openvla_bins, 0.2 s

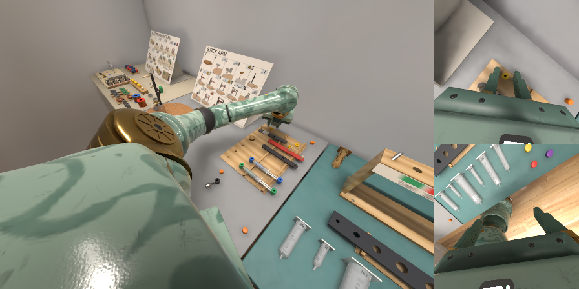R 291 280 10, 0 70 72, 41 65 -64, 110. L 266 -98 684, 18 27 95, 93 26 -25, 30. Base. Head 66 46. Camera 458, 0 -70 -72

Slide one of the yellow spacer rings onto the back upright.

128 128 128 128 128 128 255 128 133 133 128 128 128 69 128 128 128 128 128
